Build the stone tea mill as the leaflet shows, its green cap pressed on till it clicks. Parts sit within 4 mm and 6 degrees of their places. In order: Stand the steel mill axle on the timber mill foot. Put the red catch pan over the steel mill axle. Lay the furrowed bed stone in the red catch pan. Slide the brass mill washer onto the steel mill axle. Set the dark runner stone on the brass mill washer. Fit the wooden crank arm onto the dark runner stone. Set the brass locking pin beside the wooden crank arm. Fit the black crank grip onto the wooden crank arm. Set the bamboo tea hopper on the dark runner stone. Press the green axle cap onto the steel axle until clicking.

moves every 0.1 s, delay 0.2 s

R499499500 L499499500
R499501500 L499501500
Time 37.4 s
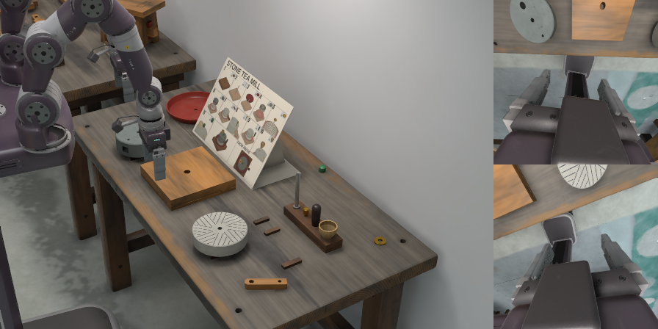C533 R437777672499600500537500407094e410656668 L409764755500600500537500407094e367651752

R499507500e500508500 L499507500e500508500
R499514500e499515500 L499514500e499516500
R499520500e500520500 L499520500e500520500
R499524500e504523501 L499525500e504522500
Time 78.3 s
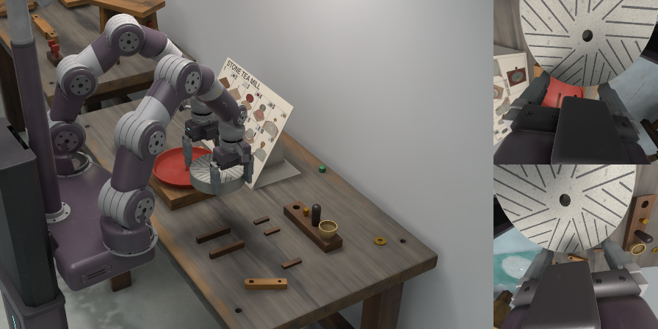C533 R489796677499600500584501555094e460690636 L470794711500600499416499445094e422689692

B505499514
B506499516
B506499517
B506499516
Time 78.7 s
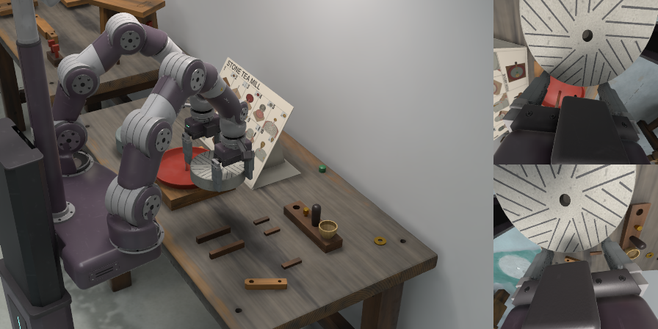C533 R490796682499600500581501558094e462690639 L469794715500600499419499442094e422689694

B506499516
B506499516
B506499514
B505500513
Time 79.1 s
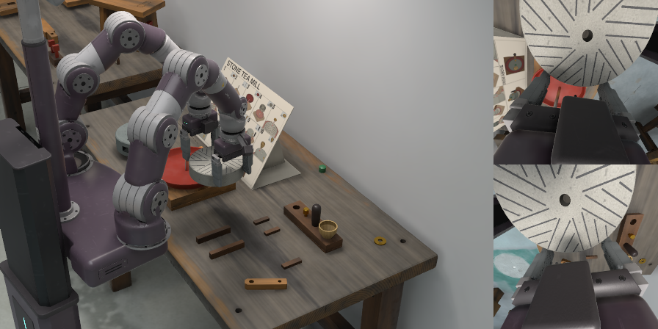C533 R489796688499600500578501562094e464690644 L467794720500600499422499438094e421689697

B504500511
B503499509
B502499506
B502500504
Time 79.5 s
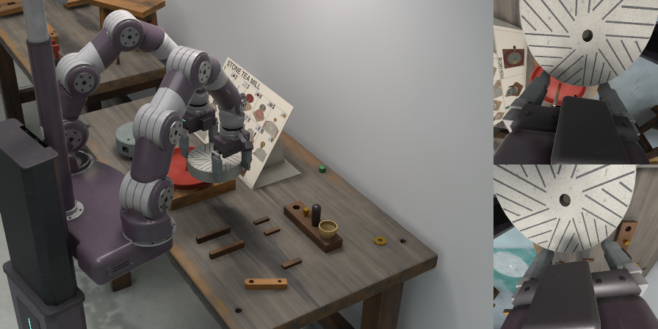C533 R489796692499600500576501565094e465690648 L465794724500600499424499435094e420689699

hold
B501500502
B501500504
B502500506
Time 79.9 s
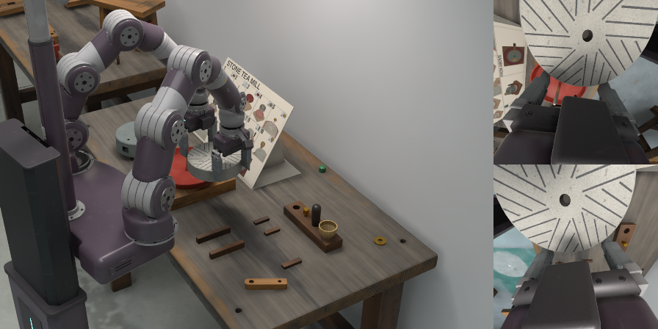C533 R489796694499600500575501566094e466690649 L465794724500600499425499434094e420689700

B503499509
B504499511
B505499513
B506499514
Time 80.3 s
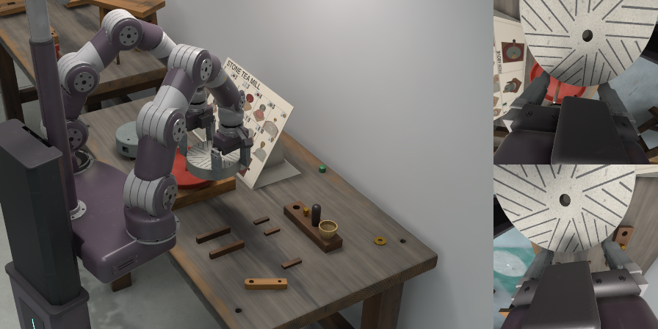C533 R488796696499600500574501568094e466690651 L463794726500600499426499432094e420689701

B506499515
B506499516
B506499517
B506499517
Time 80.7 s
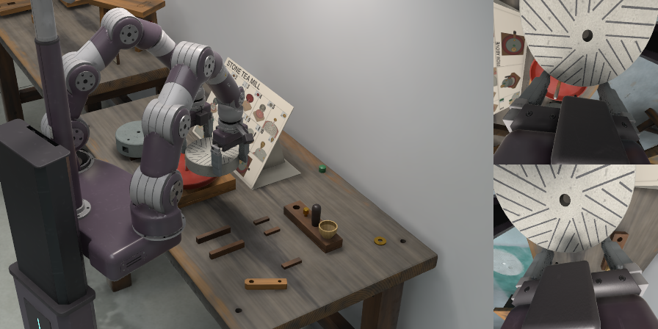C533 R488796701499600500571501571094e467690655 L462794731500600499429499429094e419689703

B506499515
B506499515
B505499514
B504499512
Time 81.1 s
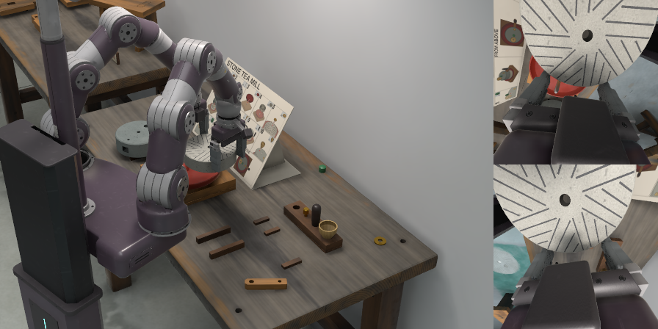C533 R486796707499600500567501574094e468690660 L459794735500600499433499426094e418689705

B504500509
B503500507
B502500505
hold
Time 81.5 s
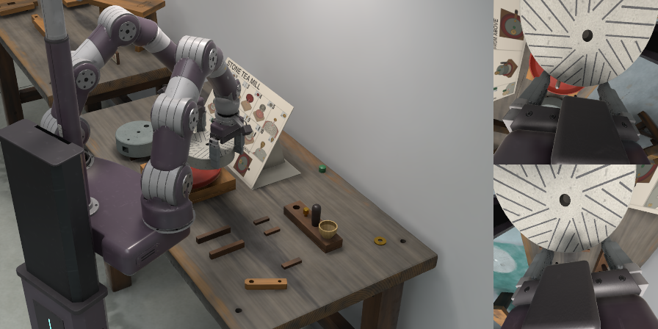C533 R485796711499600500564501576094e469690664 L457794738500600499436499423094e417689707

B501500501
B501499503
B502499506
B503499508
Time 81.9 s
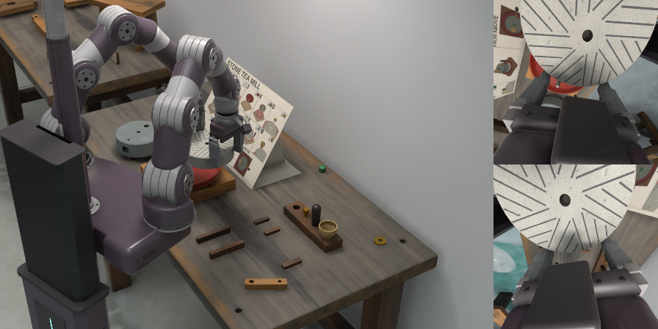C533 R485796712499600500564501577094e469690665 L456794739500600499436499423094e416689707

B504500510
B505500512
B505499514
B506499515
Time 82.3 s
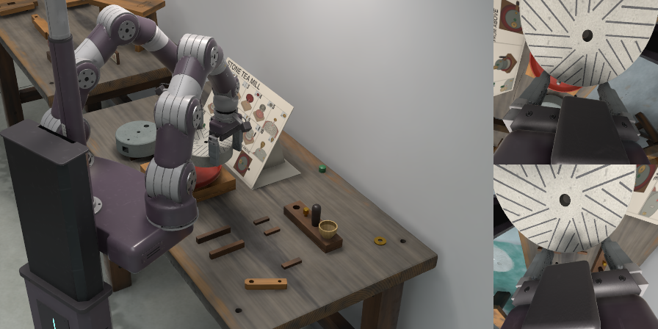C533 R484796715499600500562501579094e469690667 L455794741500600499438499421094e416689708

B506499516
B506499516
B506499516
B506499516
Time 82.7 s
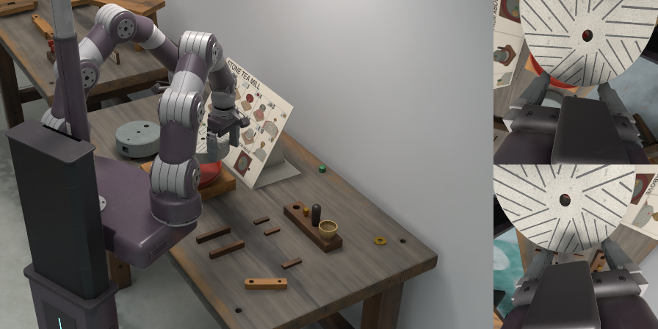C533 R482796721499600499558501582094e470690672 L452794745500600499442499418094e414689711

B506499516
B506499514
B505499512
B504499510
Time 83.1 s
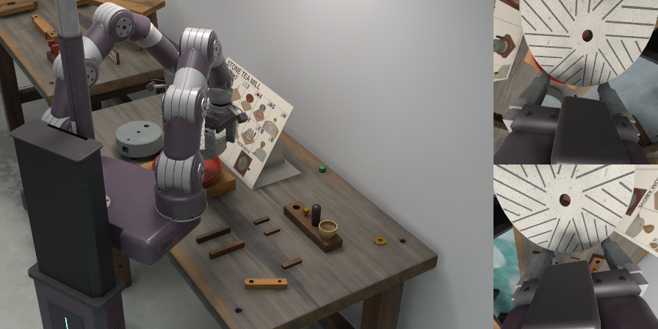C533 R480796726499600499554501584094e470690676 L448794749500600499446499416094e413689713

B503500508
B502500505
B501500503
hold
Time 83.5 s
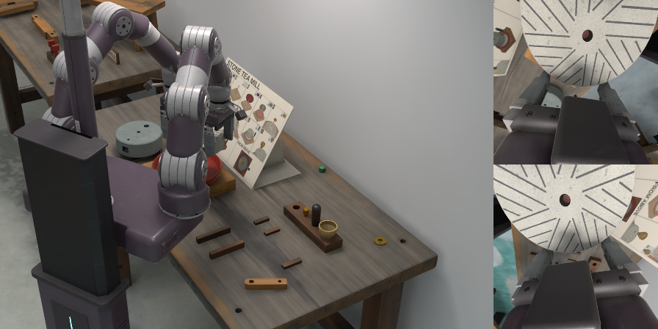C533 R479796729499600499551501586094e470690680 L446794751500600499449499414094e412689714

B501500503
B502499505
B503499508
B504499510
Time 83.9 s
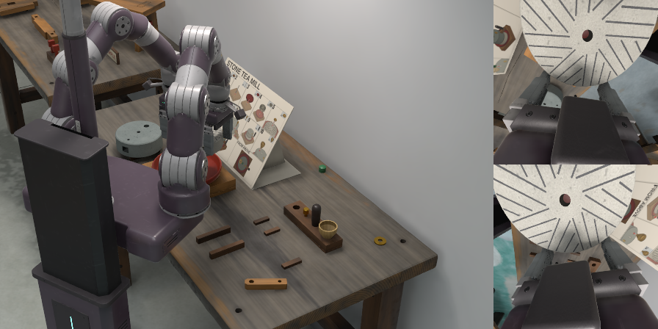C533 R478796730499600499551501586094e470690681 L446794752500600499449499414094e411689714

B504499512
B505499514
B506499516
B506499516
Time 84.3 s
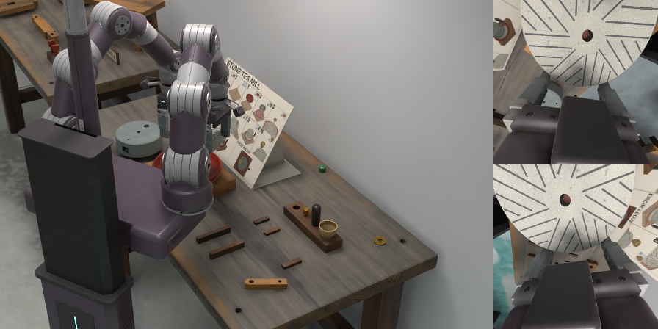C533 R477796734499600499548501588094e470690683 L444794754500600499452499412094e410689716

B506499516
B506499516
B506499516
B506500515
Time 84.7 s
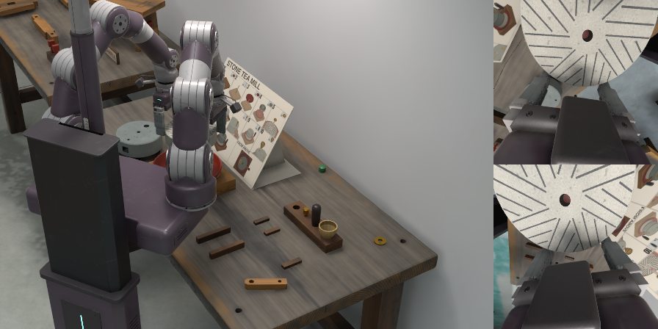C533 R474796739499600499543501590094e470690688 L440794758500600499457499410094e409689717

B505500513
B504499510
B503499508
B502500506
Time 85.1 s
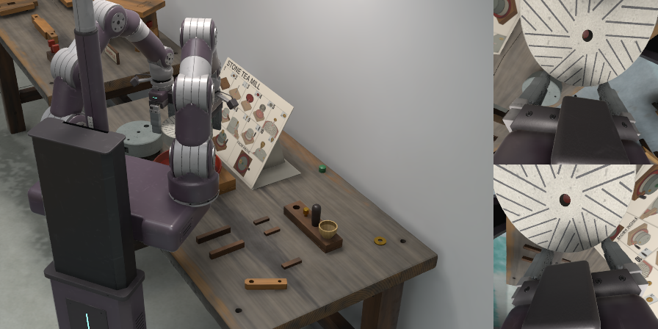C533 R471796743499600499539501592094e469690693 L436794761500600499461499408094e407689719

B501500504
hold
hold
hold
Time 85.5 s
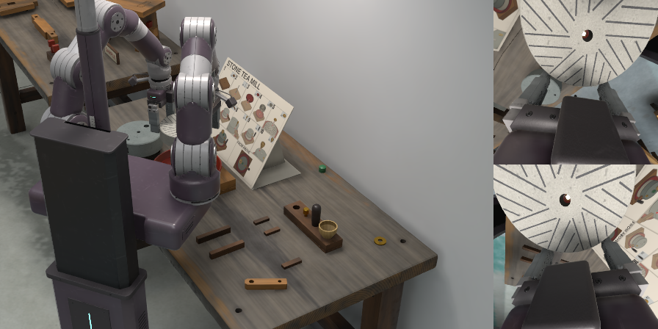C533 R470796745499600499538501593094e469690695 L435794762500600499462499407094e406689720

hold
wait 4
R491496505 L509498496500501495500
R491500505 L509501496
R491501505 L509502496
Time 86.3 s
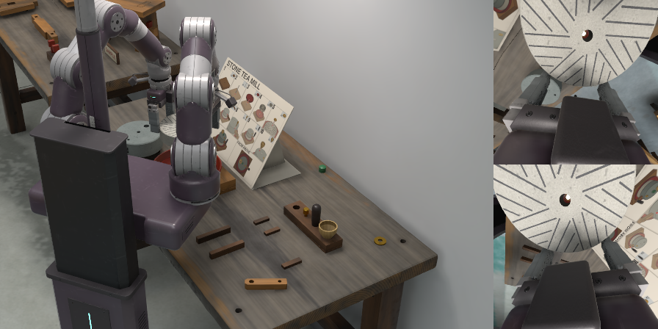C533 R470796745499600499538501593094e469690695 L435794762501600499462499407094e406689720

R491500506 L509502496
R491500505 L509501496
R491499505 L509501496
R491499505 L509501496
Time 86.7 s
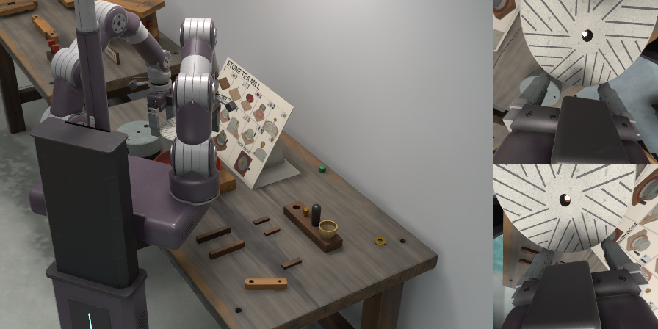C533 R470799745499600500538501593094e469692696 L435798762501600499462499407094e407690721

R491501505 L509502496
R491506505 L509508496
R492512506 L510514496
R492517506503500504500 L510518497
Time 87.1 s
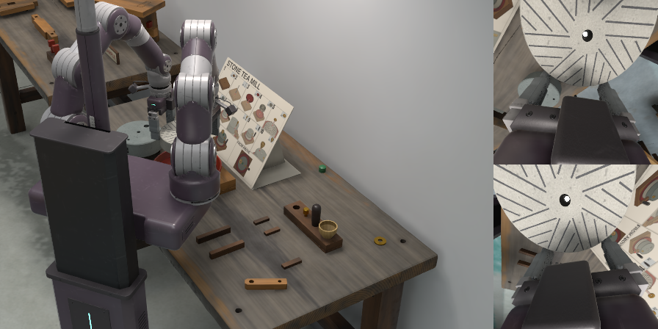C533 R470803745499600500538501593094e469693698 L435801762501600499462500407094e407692722

R491519506 L509521497
R491520506 L509521496
R491519505 L509521496
R492518506 L509519496
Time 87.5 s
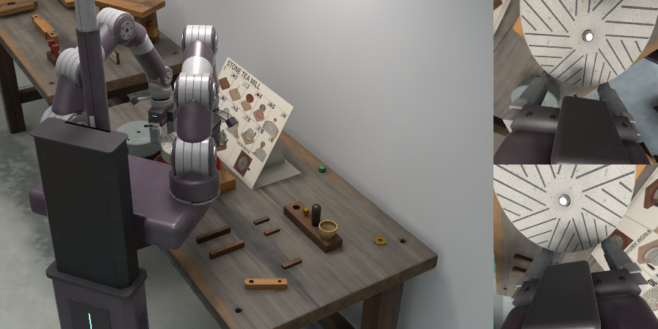C533 R470814745499600500538501592094e469699703 L435812762501600499462499408094e410698727

R492516506 L509517497
R492510506 L509511497
R492504506 L509506497
R492501506 L509503497
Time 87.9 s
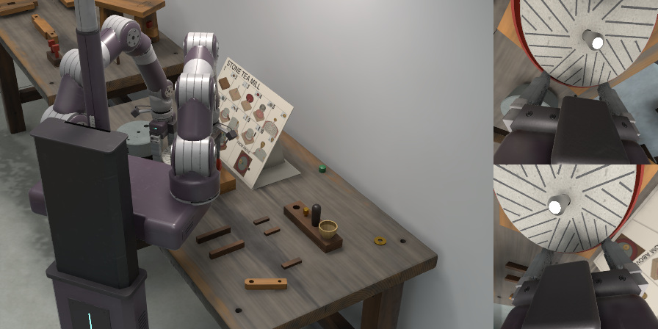C533 R470824745499600500538501592094e470706708 L435823762501600499462499408094e414705731

R491500506503500503500 L509502496
R491500506 L509502497
R492499507 L509501497
R492499507
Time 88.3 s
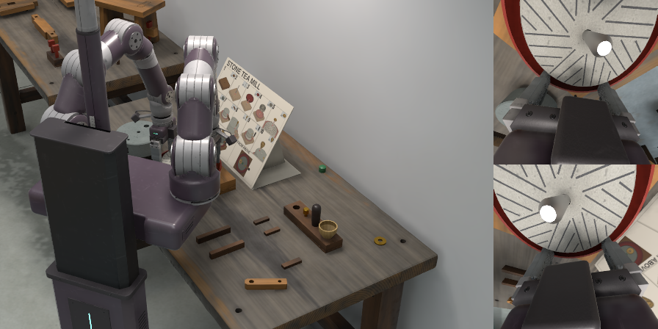C533 R470828745499600500538501592094e470710710 L435827762501600499462500408094e415708733

L509498497500500496500
hold
hold
R495499505 L506498498
R499498503 L502498500
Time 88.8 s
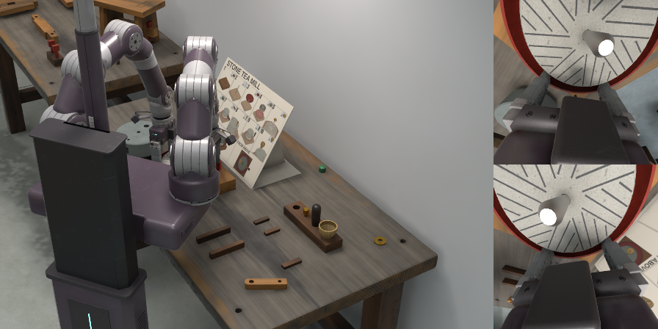C533 R470828745500600499538501592094e469710711 L435827762502600499462500408094e415709733

R502497501 L499498502
R505497499 L496498502
R504498498 L496498501
hold
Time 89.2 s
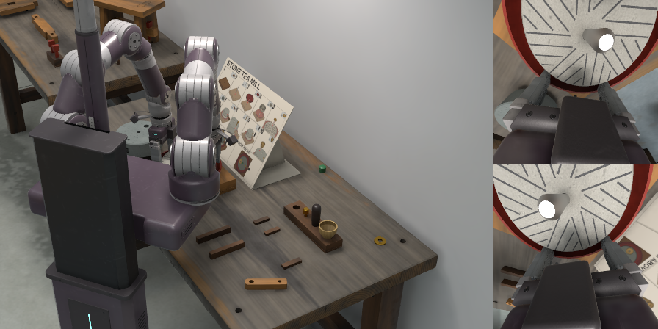C533 R470828745497600501538500593094e471710710 L434827762504600499462501408094e414709734

L499499499
hold
R500498499 L500498499
R500492499 L500491499
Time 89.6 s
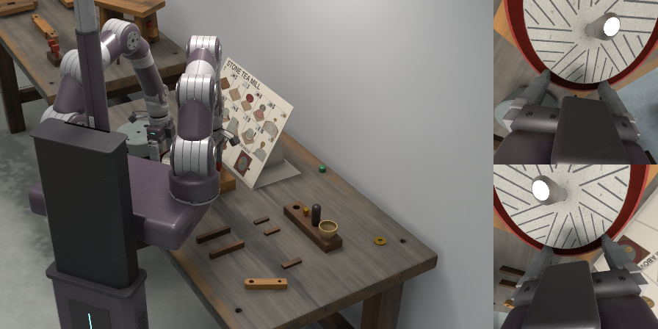C533 R471827745496600502538500592094e472709710 L433827763505600499462501408094e413709734

R501485498 L498483499
R506478496 L492473498500497500500
R514474492500501500495 L483466497500492500500
R529475483500503500500 L466465495500480501500
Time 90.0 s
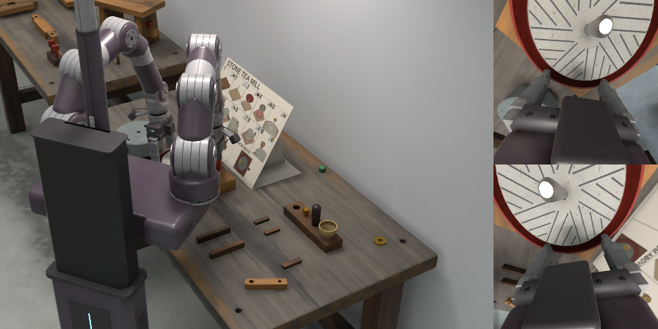C533 R472824745496600502538499592094e472707708 L433823763505600499462501408094e412706733

R542479475500506499494 L450469492499467502500
R551483471499508499500 L442472491499460502500
R554487470499509499494 L440475491499458502500
R556490469499509499500 L438477491499457502500
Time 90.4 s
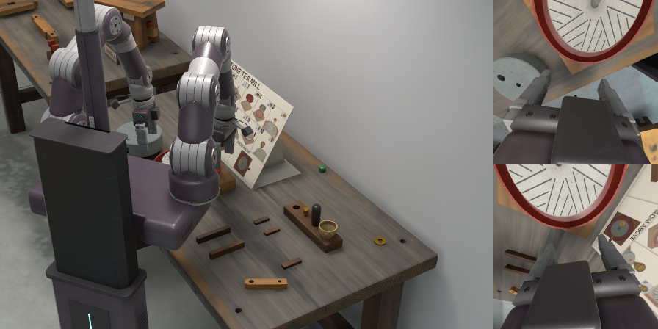C533 R484814738496600503543499590083e479698699 L419809761505600501491501400094e400693726

R557492468499509499494 L437477491498456502500
R557494468499509498500 L438477491498456502500
R556495468499509498494 L440478491498458503500
R557497467498510499500 L443479491498462503500
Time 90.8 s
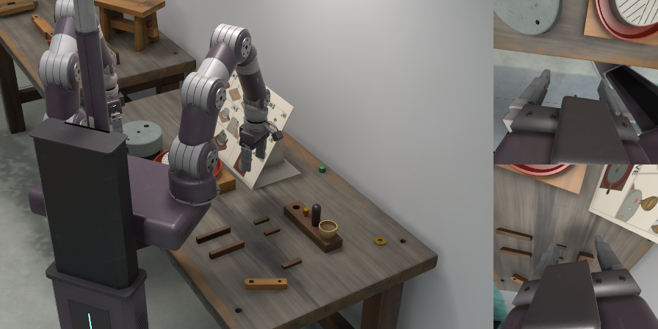C533 R508809725496600503555500584071e492694690 L392798757503600502553500415094e385684717

R556500468498510499494 L451482492498469502500
R558503468499509498500 L464486494499481501500
R557505468499509498495 L478491497
R556507468499509498500 L489496498
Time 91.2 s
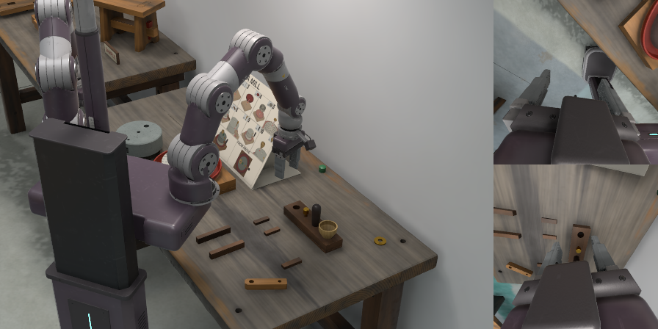C533 R532808712497600502566500575059e505695682 L368789754502600500590499457094e375679709

R555509468499509498500 L496499499
R556511468499509498500
R556514468499509499500 L499499499500500501500
R554517469499509499500
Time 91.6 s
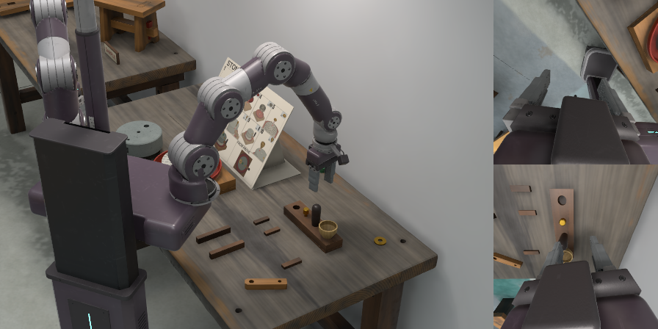C533 R557811699498600502576500565054e518702675 L363787753501600500593499462094e373679707

R552521470499509498500
R549529471499507498500
R544535474499505499500
R533539481
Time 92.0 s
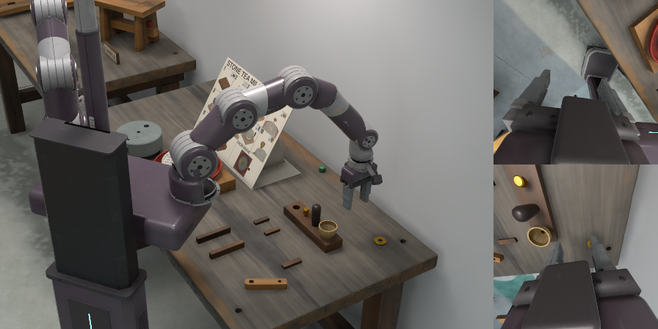C533 R581819686499600501584501555054e533715668 L363787753500600500593500462094e373679707

R521540488500501498500 L499500500
R510532493
R503519497
R500509499
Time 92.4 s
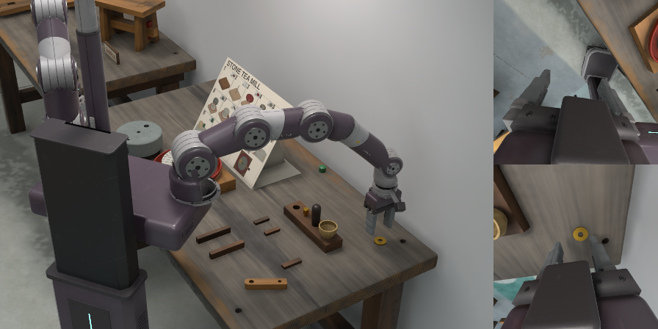C533 R596835677498600500586501551054e542737663 L363787753500600500593500462094e373679707

hold
hold
hold
R498499500
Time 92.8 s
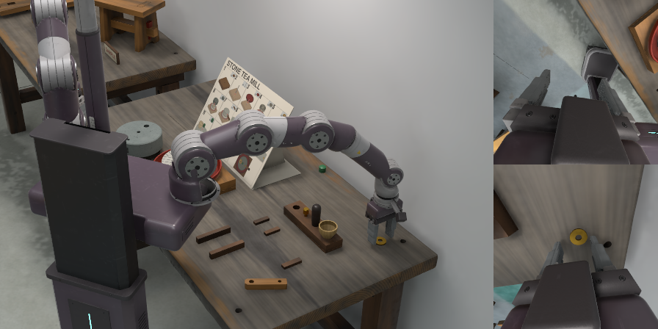C533 R597841677500600500586500551054e543742663 L363787753500600500593500462094e373679707

hold
hold
L498500500
hold
hold
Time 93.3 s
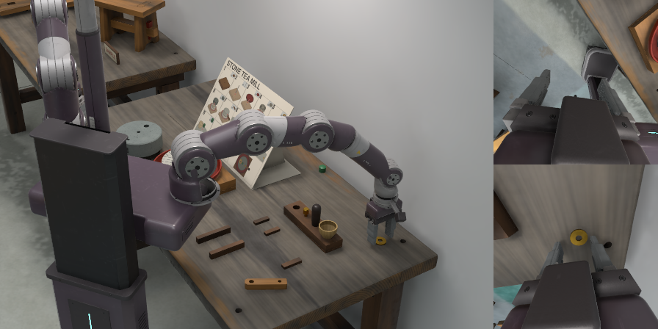C533 R597841677500600500586500551054e543742663 L363787753500600500593500462094e373679707

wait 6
R499498500
R498498501
hold
hold
hold
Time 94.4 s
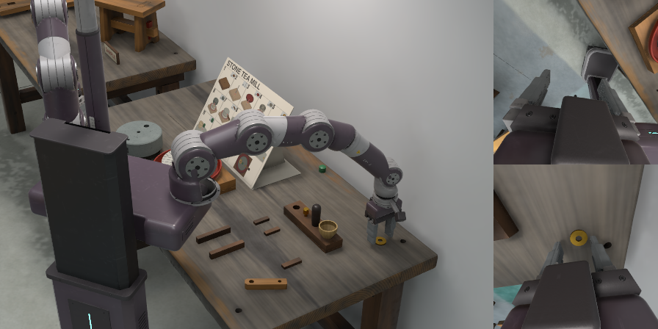C533 R597841677500600500586500551054e543742663 L362787753500600500593500462094e373679707

hold
R500501500
R500503501
R499504502
R499504502499500500500
R499503502
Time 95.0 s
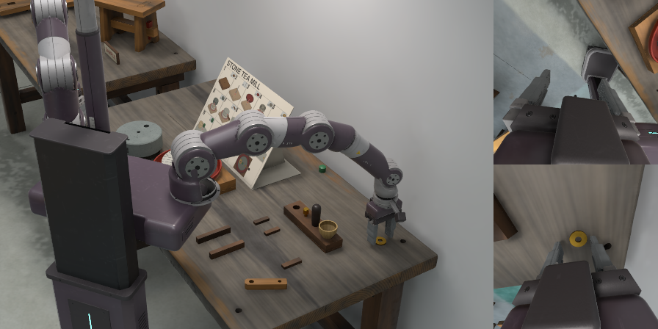C533 R597842678500600500586500551054e543743664 L362787753500600500593500462094e373679707

R500503502
R500503502
R499503502
R499502501
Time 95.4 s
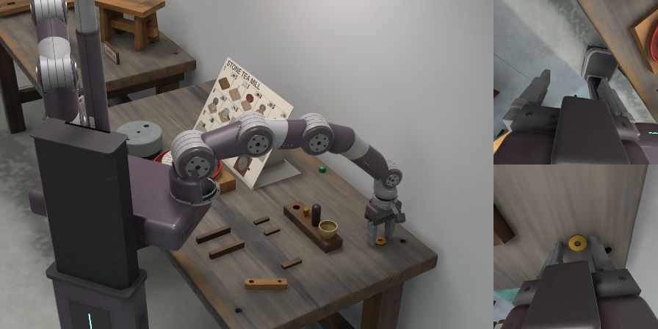C533 R597844679500600499586501551054e543746665 L362787753500600500593500462094e373679707

R499502500
R499502500
R499499499
R499499500
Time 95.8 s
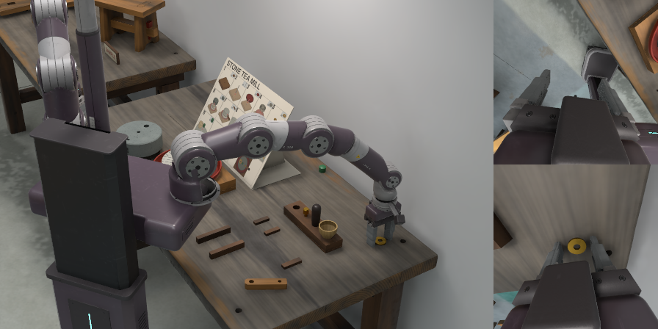C533 R597845679500600499586501551054e543747665 L362787753500600500593500462094e373679707

hold
hold
hold
hold
R499499500500500500460
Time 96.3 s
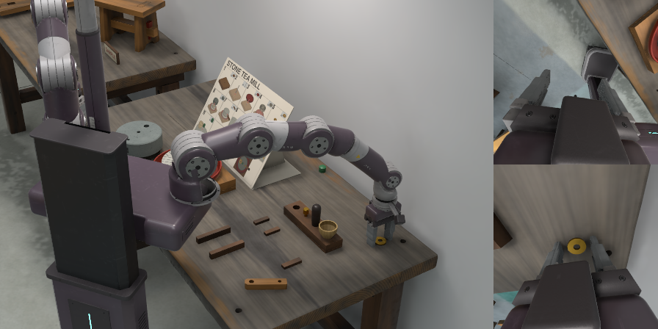C533 R597845679500600499586501551054e543747665 L362787753500600500593500462094e373679707

R499499500500500500460
R499499500500500499460
R499498499500500499490
R499499499500500500490
R500499500501500500490
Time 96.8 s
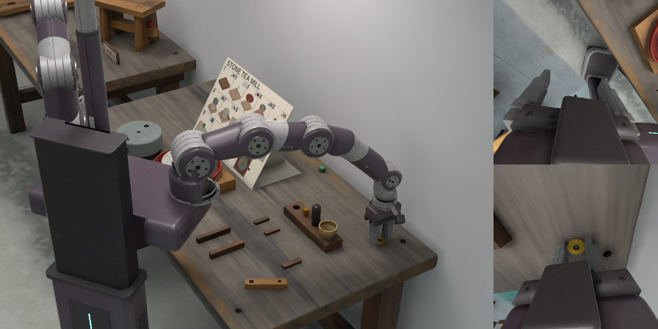C533 R597845680500600499586500551035e543747665 L362787753500600500593500462094e373679707

hold
R499499499
hold
hold
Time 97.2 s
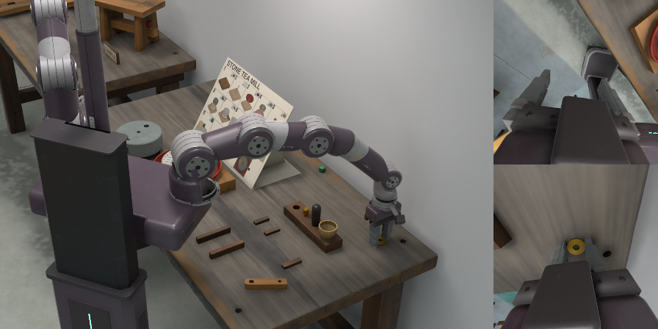C533 R597845680500600500586500551035e543747665 L362787753500600500593500462094e373679707

hold
R497491501
R493483503
R482474511
R468469521
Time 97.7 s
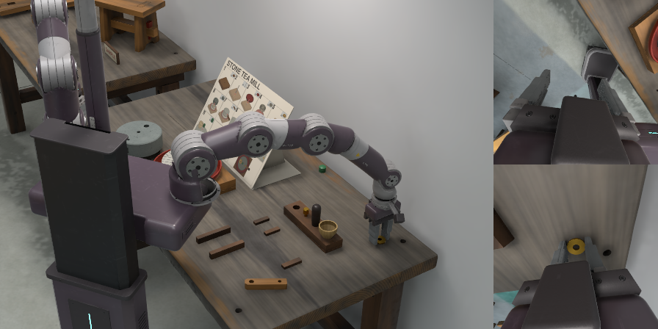C533 R597843680500600500586500551035e543746665 L363787753500600500593500462094e373679707

R457467528
R451468533
R448470535
R446473535
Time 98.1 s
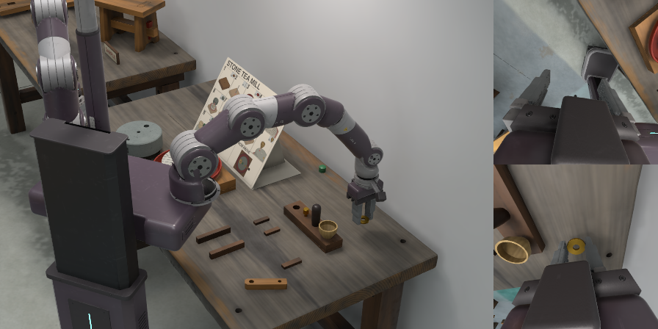C533 R582831690501600500586499551035e537727670 L362787753500600500593500462094e373679708

R445475535
R445475535
R444476535
R443477534
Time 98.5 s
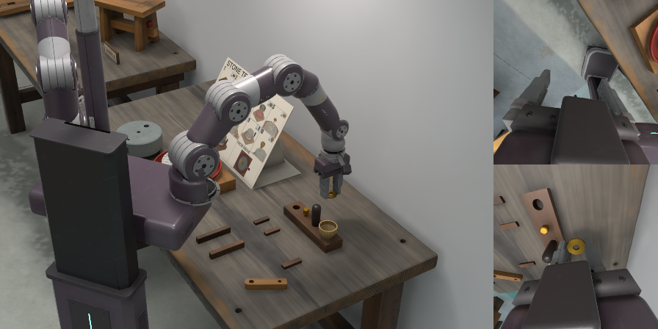C533 R559819705501600500586499551035e523710679 L362787753500600500593500462094e373679707

R443477532
R442478531500499502500
R440479531
R440480530
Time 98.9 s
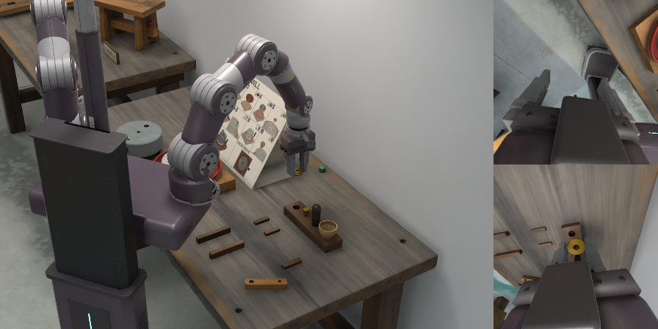C533 R534809719501600499586499551035e506700686 L362787753500600500593500462094e373679707

R440482528
R439482526
R437482526
R436483525
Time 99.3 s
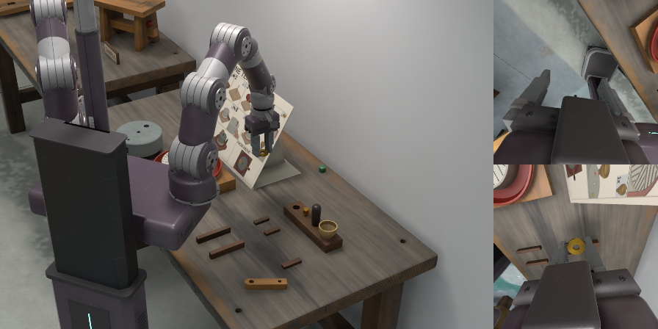C533 R508801732501600499586499551035e490693690 L362787753500600500593500462094e373679707

R436485524
R436487523
R435491523
R436496522501499502500
